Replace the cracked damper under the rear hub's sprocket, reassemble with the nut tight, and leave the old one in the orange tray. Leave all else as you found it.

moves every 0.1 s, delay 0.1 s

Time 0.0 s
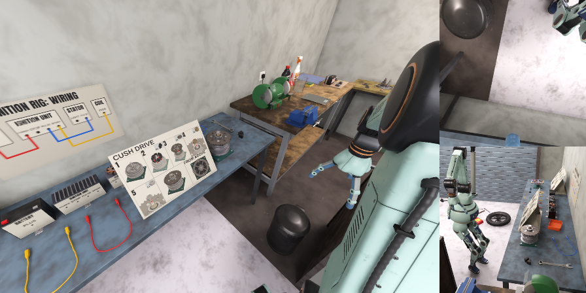C538 R600618346500600499411499454142t500418647i571541647m429541647e550516286

hold
B503499500
B511497500
B522494500
B533491500
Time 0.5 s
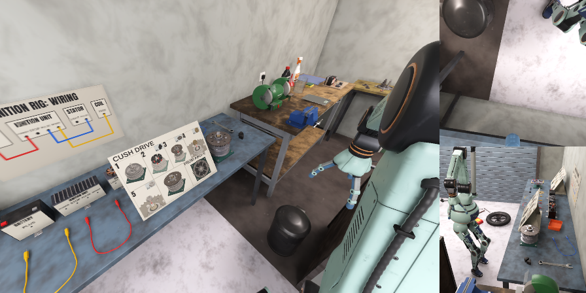C538 R599618346500600500411500454142t500418647i571541647m429541647e550516287

B543489501
B551487501
B556485500
B560484500
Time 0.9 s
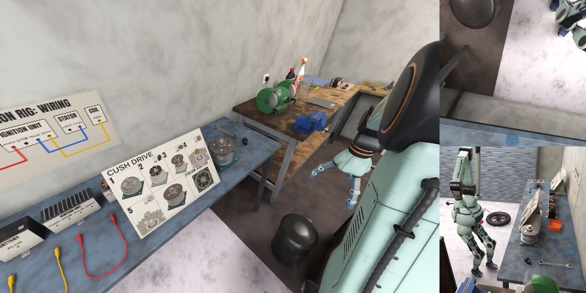C538 R600618346500600499411500454142t500418647i571541647m429541647e551516283

B563483501
B562484501
B559485500
B556485500
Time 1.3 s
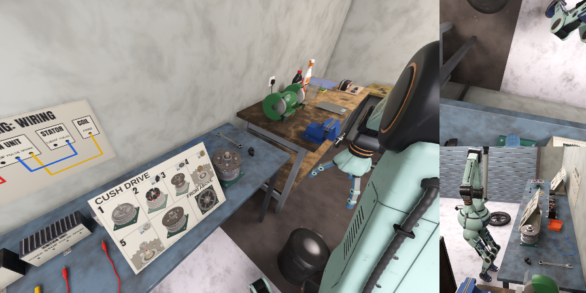C538 R600618346500600499411499454142t500418647i571541647m429541647e550516286

B549487500
B543488501
B533491501
B523494500
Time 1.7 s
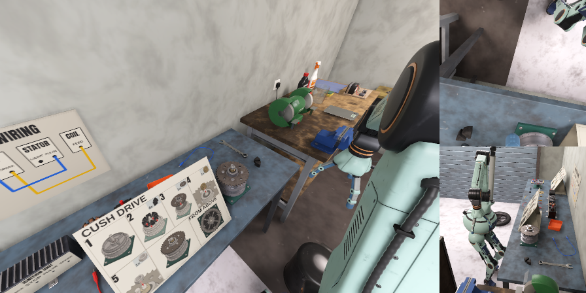C539 R600618346500600499411499454142t500418647i571541647m429541647e550516285

B513497500
hold
hold
hold
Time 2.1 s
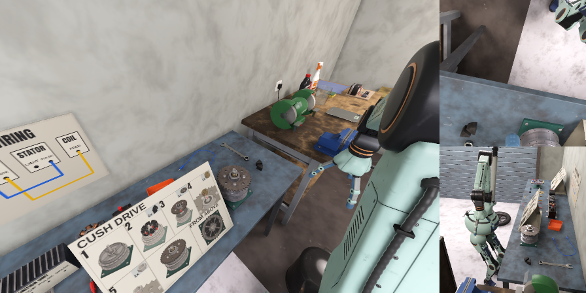C538 R600618346500600499411499454142t500418647i571541647m429541647e550516286

hold
hold
hold
hold
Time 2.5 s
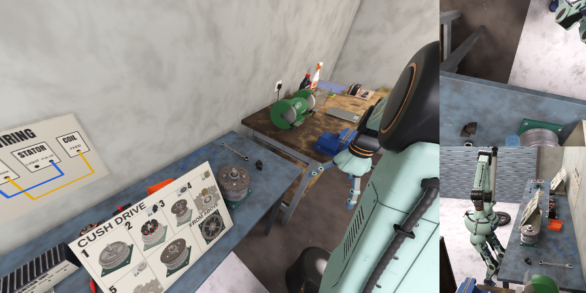C538 R600618346500600499411499454142t500418647i571541647m429541647e550516286

R491499503500510500500t500504500i496498500m504498500
R480498507500522500500t500512500i490494500m510494500
R468497510500534500500i490494500m510494500
R461496512500542500500t500510499i491495499m509495499
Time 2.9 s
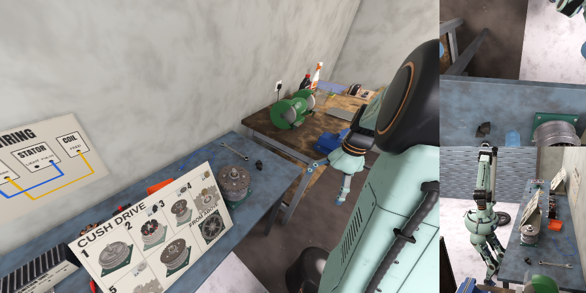C538 R591617349500600499401500484126t500428647i562535647m438535647e547515285

R458495513500546501500t500506500i491495500m509495500
R456495514501549501500t500505500i490495500m510495500
R455495515501550501500t500505500i490494500m510494500
R455495514500549501500t500507500i490494500m510494500
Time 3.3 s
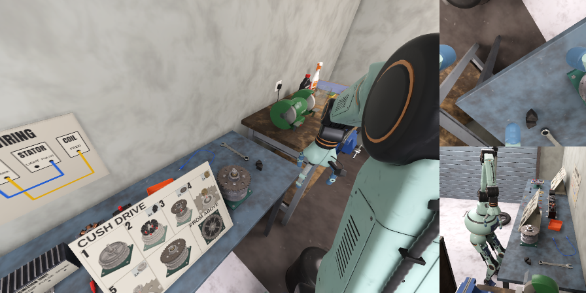C538 R574615354501600500411501546107t500435647i552530647m448530647e543514283

R456495514500549501500t500508500i490494500m510494500
R456495515500549501500t500508500i490494500m510494500
R456496515501549501500t500508500i490494500m510494500
R455497515501550501500t500509500i490494500m510494500
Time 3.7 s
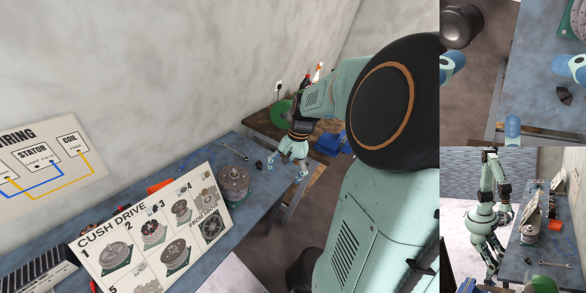C538 R552613361501600500476501597079t500446647i539522647m461522647e538514283

R456499514501549502500t500509500i489494500m511494500
R457500515501548502500t500511500i489494500m511494500
R457502515500549502500t500512500i489494500m511494500
R456504515500549501500t500512500i495497500m505497500
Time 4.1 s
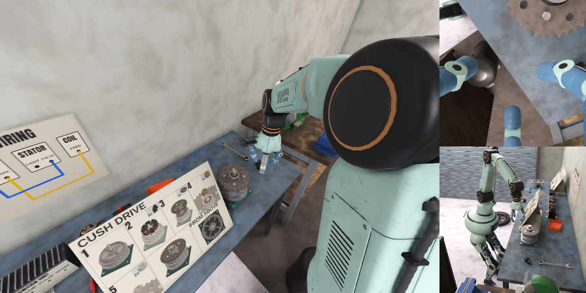C538 R533613367501600500549500587051t500459647i526515647m474515647e535516287

R457505514500548501500t500512500i495497500m505497500
R460506513501545501500t500513500
R470506510501534501500t500504498i492495497m508495497
R481504506500522501500t500504500i499499500m501499500
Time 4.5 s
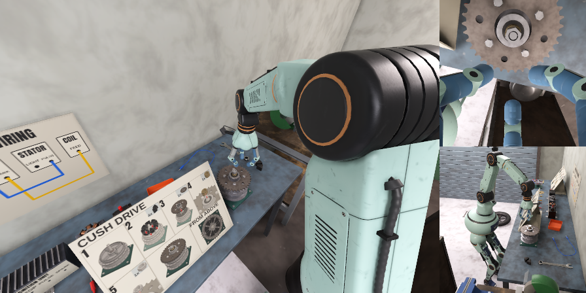C538 R516616373501600500591499541033t500473646i521512646m479512646e531519294

R490502503500512501500t500502500
hold
Ri501501500
hold
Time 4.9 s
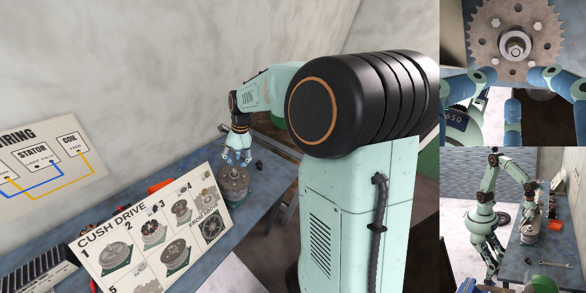C538 R513616374500600500595500531032t500475646i521512647m479512647e530520295

R500501501500502500500
R500508502500511501500
R499517503500521501500
R498524505500531500500
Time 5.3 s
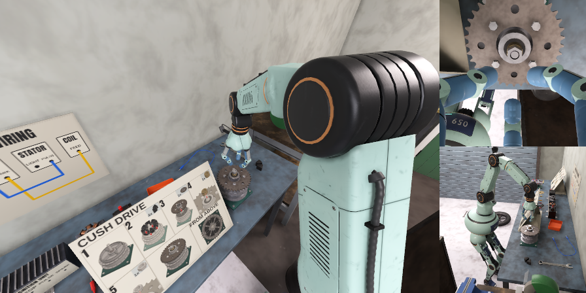C538 R513620374500600500599500514032t500475646i521512646m479512647e530521297

R497527506500535500500
R498524505500528500500
R499519502501517500500t500505500i496498500m505497500
R499514501501508500500
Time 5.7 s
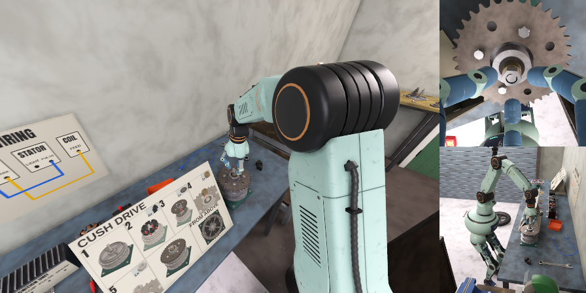C538 R512630376500600500596500473031t500476646i520512646m480511647e528524302

R500511500t500505500i496498500m505497499
R500507500t500505500i496497500m505497499
Rt500505500i496497500m505497500
Rt500505500i496497500
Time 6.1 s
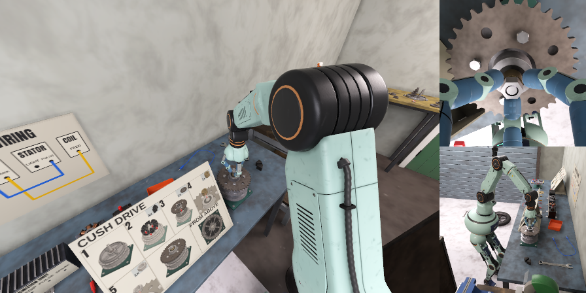C538 R512634376500600500596500471019t500482646i516509647m485508646e528525303

Rt500501500i496498500m499501500
R500500500500496500500t500499500i495498500
R500500500500477500500t500508496i491495495m512493494
R500500500500456500500t500516492i484490489m520488489
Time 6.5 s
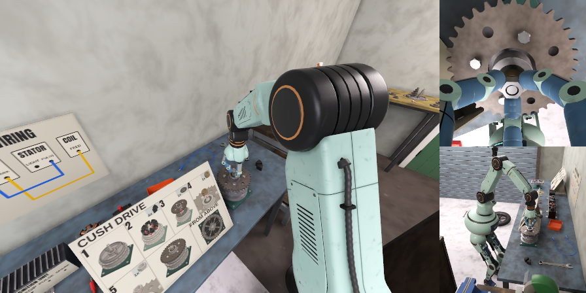C538 R512633376500600500599500486015t500483647i512508647m486508647e528524303

R500500500500448500500t500514493m519490490
R500499500500445500500t500516492i483489488m520490488
R500499500501445499500t500517491i480488486m522488486
R500499500501445499500t500519490i478486484m524487484
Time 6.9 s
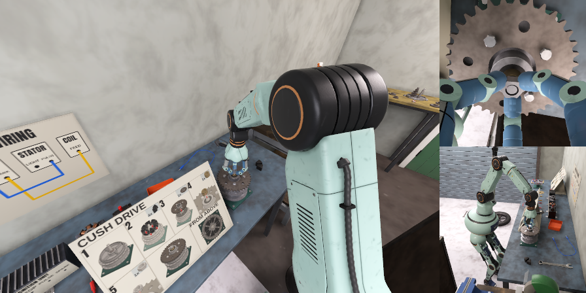C538 R512633376500600500584500555013t500485646i512507646m487507646e528525303

R500499500500446500500t500521488i476485482m526485482
R500499500500446500500
R500499500501446500500
R500499500501445499500
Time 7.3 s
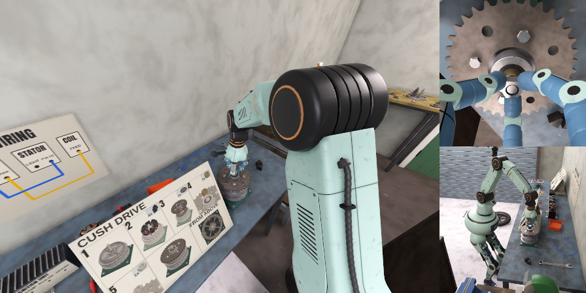C538 R512633376499600500505500600012t500485646i512507646m488507646e528524303

R501499500500445499500
R501499500500445499500
R501499500500446500500
R501499500500445500500
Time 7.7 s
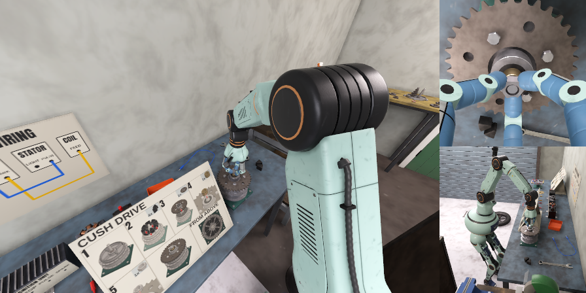C538 R512633376500600500429500571012t500485646i512507646m488508646e528524303

R501499500501445499500
R501499500501446499500
R501499500500446499500
R501499501500445500500
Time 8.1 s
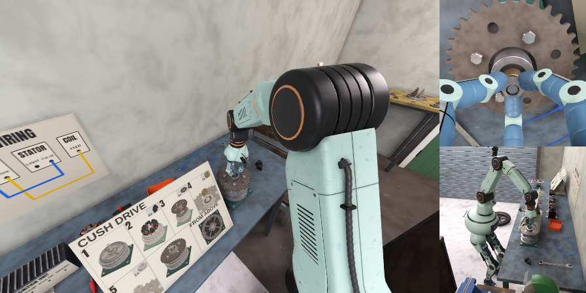C538 R512633376500600500400500495012t500486646i512507646m488508646e528524303

R501499501500445500500
R501499500501445499500
R500499500501445499500
R501499501501445500500t500515492i481488487m520487487
